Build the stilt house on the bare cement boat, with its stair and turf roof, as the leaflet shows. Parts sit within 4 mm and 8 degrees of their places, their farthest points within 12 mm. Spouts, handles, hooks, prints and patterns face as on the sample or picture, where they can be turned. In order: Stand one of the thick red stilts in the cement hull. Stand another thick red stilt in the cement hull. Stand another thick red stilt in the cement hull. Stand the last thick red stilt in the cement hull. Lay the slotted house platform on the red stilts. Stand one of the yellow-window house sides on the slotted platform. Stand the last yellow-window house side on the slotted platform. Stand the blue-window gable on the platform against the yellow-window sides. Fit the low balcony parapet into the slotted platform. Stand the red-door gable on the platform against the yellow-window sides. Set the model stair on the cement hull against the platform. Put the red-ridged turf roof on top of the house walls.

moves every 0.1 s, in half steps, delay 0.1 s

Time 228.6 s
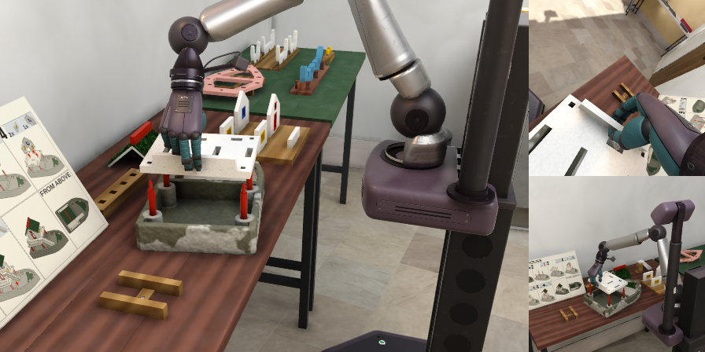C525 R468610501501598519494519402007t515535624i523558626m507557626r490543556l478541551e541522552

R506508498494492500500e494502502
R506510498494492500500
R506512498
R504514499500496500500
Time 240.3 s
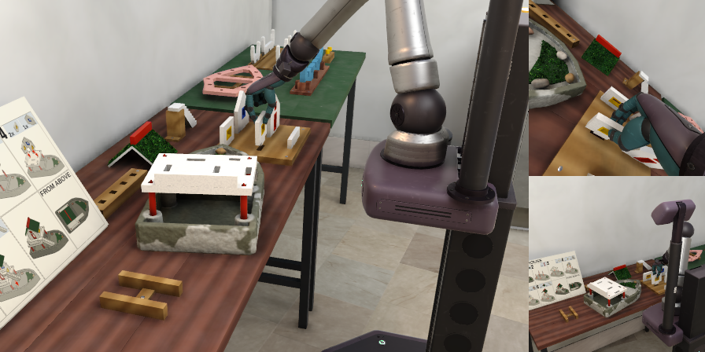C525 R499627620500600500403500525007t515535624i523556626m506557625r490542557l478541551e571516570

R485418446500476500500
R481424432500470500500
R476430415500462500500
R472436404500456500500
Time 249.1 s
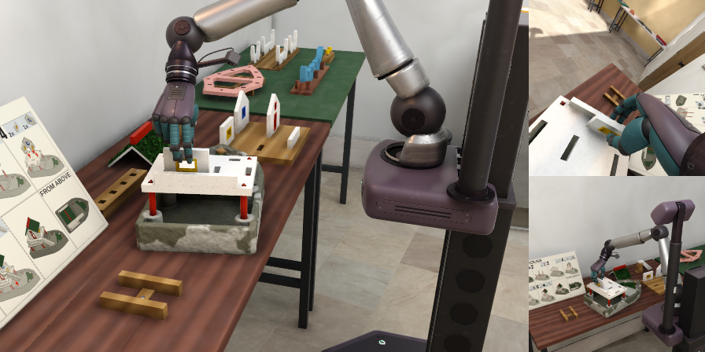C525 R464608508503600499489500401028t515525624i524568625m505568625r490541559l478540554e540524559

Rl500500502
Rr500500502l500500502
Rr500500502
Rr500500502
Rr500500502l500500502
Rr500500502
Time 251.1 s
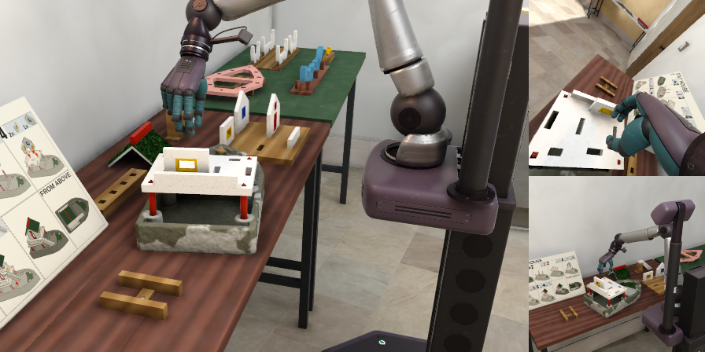C525 R466600528502600499460500408034t515522624i524571625m506571625r490540566l479539560e555517560

R517524627500552500500
R517528629501552502500
R517528629501552502500
R516530630501552502500
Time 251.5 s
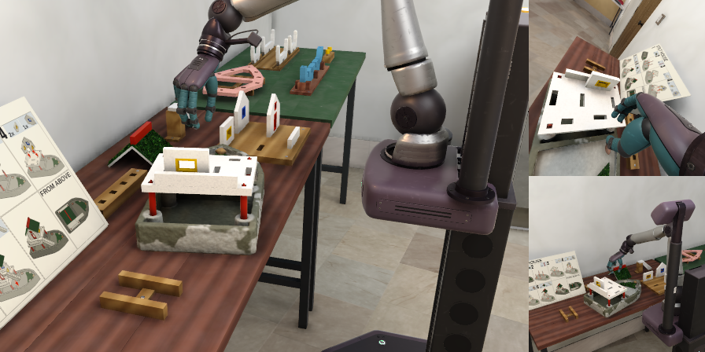C525 R468605548501600498436499423034t515522624i524571625m506571625r490540566l479539560e561515561

R515530628502552499500
R517532627502552499500
R517532627503554501500
R517532627501554502500
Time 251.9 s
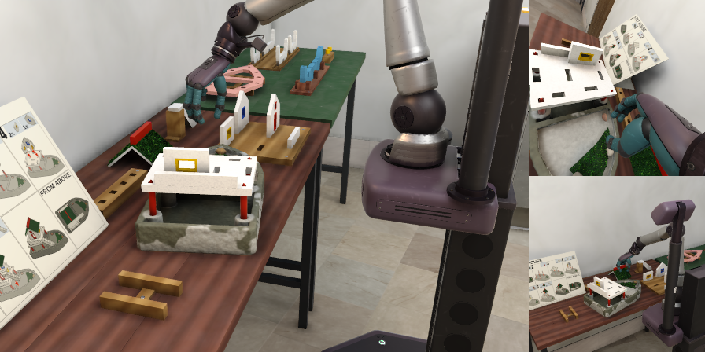C525 R470610568501600498417500445034t515522624i524571625m506571625r490540566l479539560e564515563

R517532627501552502500
R517534627502552499500
R517534627502552499500
R515536628502552499500
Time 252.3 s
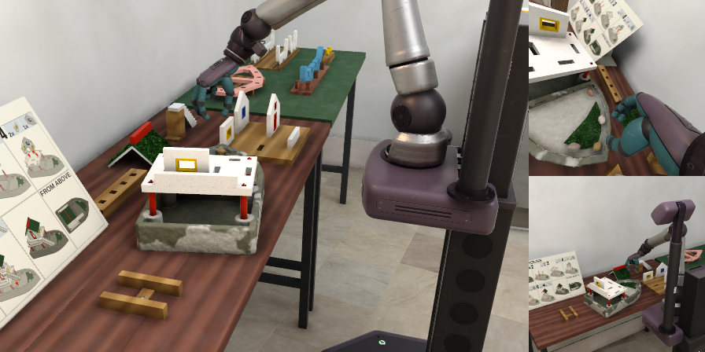C525 R472615588500600499404500471034t515522624i524571625m506571625r490540566l479539560e564516567

R515536628503552501500
R517536627503552501500
R516538625503552501500
R515538623503552501500
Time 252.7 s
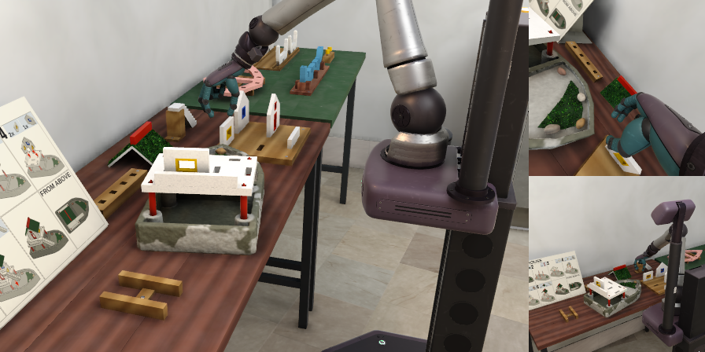C525 R474621608500600499400500499034t515522624i524571625m506571625r490540566l479539560e561519572

R514540615502548499500
R513538596502540499500
R510534574502532499500e471520520
R507522545e481514512
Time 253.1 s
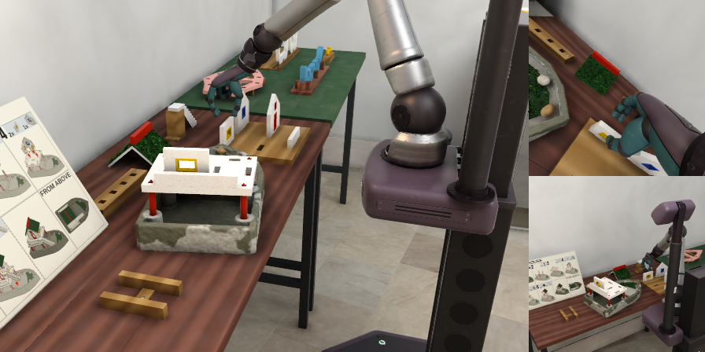C525 R476627625500600500403500522034t515522624i524571625m506571625r490540566l479539560e557522577

R505512522e487508505
Re494504502
hold
hold
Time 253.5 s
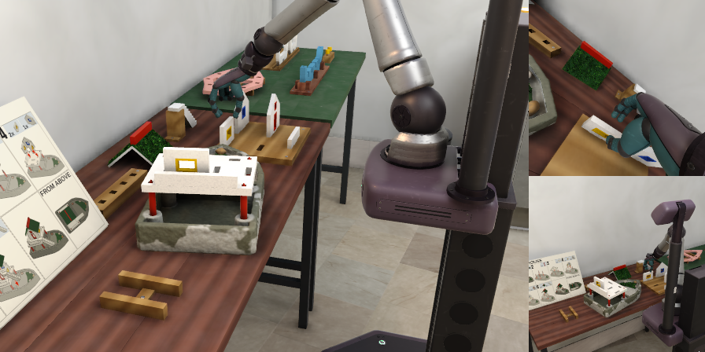C525 R476629628500600500404500527034t515522624i524571625m506571625r490540566l479539560e556523577

hold
hold
R501500497
R500500496
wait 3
R502498499
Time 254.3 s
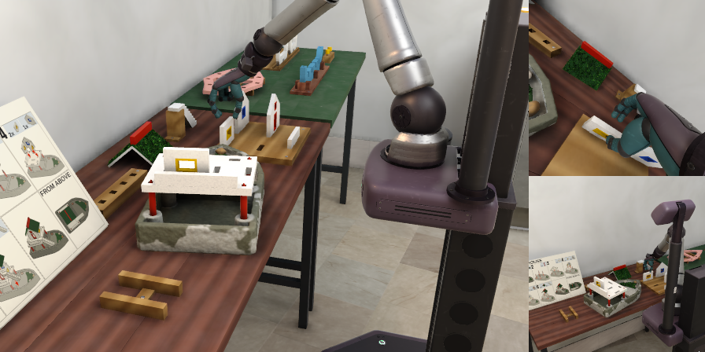C525 R476629627500600500404500526034t515522624i524571625m506571625r490540566l479539560e556523577

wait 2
R502516499t500504500i500495500m500496500
R503532501
R503544501t500504500i500495500m500496500
R501544502t500503500m500497500
R502530499t500501500m500499500
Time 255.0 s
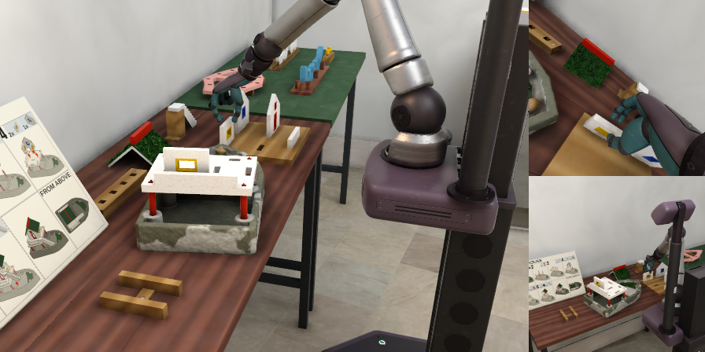C525 R476634628500600500404500526025t515526624i524566625m506567625r490540566l479539560e555526581

Rt501506499i499497499m500497499r500500499l500500499
Rt500501500i500499500m500499500r499500500
Rt501505499i500497499m500497499r500500498l500500498
Rt500502501i500497501m500497501r500500501l500500501
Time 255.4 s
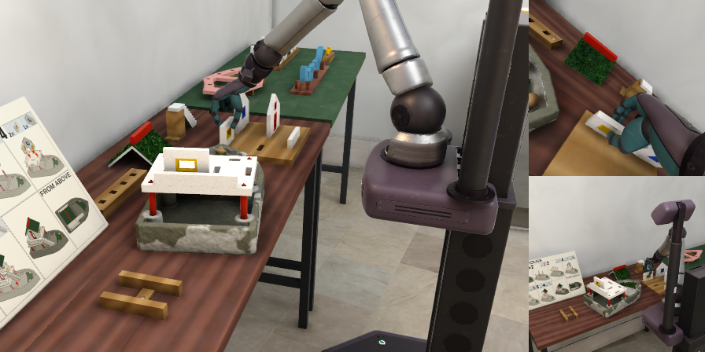C525 R476637628500600500404500526019t515530624i523564625m506565625r490540566l479539559e555526582

Rm500497501
Rt499502501i500497501m500497501r500500501
Rt500504500i500494500m500495500
Rt500505500i500493500m500495500
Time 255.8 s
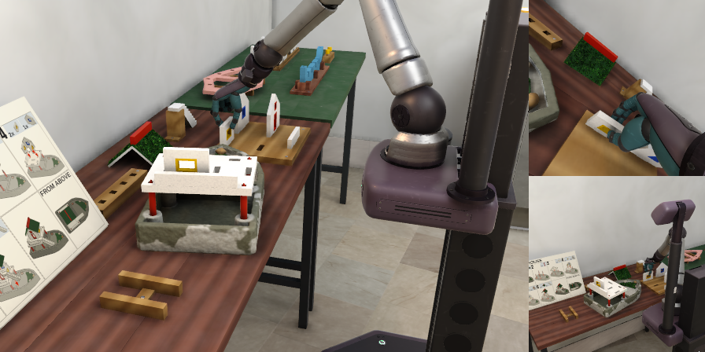C525 R476637628500600500404500526013t515533624i523560626m506561625r490540566l479539560e555526582

Rt500503500i500493499m500495500
Rt500504499i500497499m500499499
Rt501511497i499495498m500497498r500500498l500500498
Rt502517494i498493497m499495497r500500497
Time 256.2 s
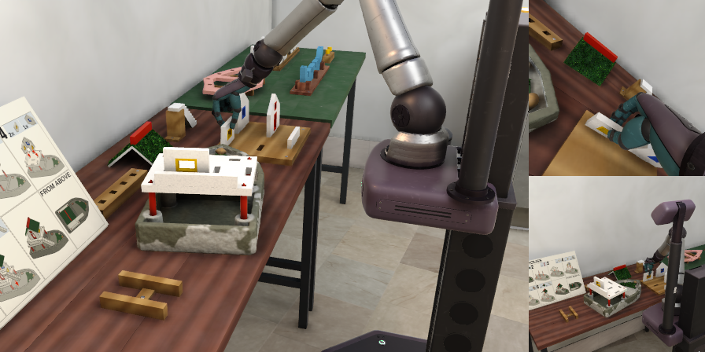C525 R476637628500600500404500526009t515533625i524556626m506558625r490540566l479539560e555526582

Rt502517494i498492497m499493497r500500497l501500497
Rt502517494i498490496m499492496r500500497
Rr500500497l501501497
Rr500500497
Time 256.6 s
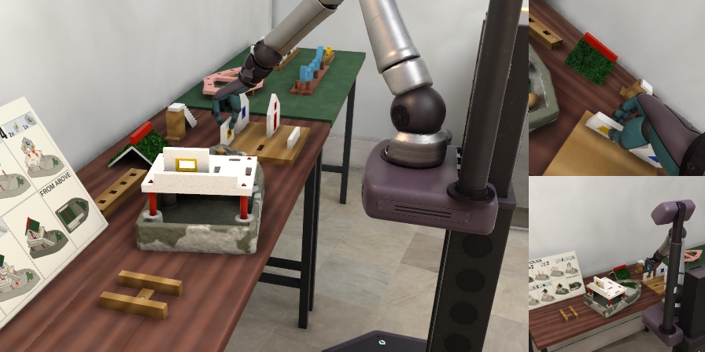C525 R476637628500600500404500526007t515535624i524557626m506558625r490540562l479539557e555526582

Rm500492497r500500497l500500498
Rr500501497l500500498
hold
R502496499r500501498l500501498
